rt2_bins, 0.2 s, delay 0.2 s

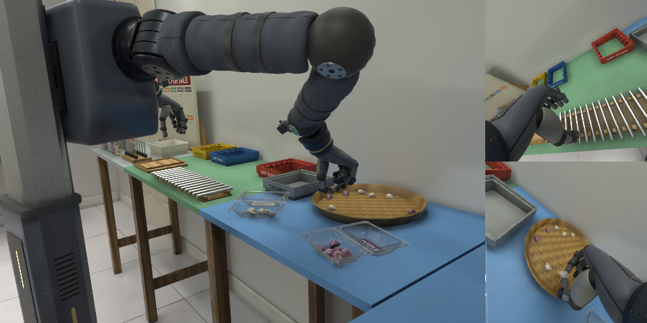R 426 -382 60, 0 -1 -100, 95 -31 0, 5, tips 18 31 107, 18 59 109, 6 44 68, -10 41 60, -22 40 55. L 420 220 185, 0 0 -100, -100 0 0, 60, tips 15 -10 124, 21 -84 125, 4 -84 125, -12 -85 122, -27 -87 109. Camera -387 -807 352, 73 65 -22, 66 -75 -5

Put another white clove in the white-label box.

0 118 148 128 128 129 157 253 128 128 128 128 128 128 128 128 128 128 128 128 128 128 128 128 128 128 128 128 128 97 128 128 128 128 128 128 128 128 128 128 128 128 128 128 128
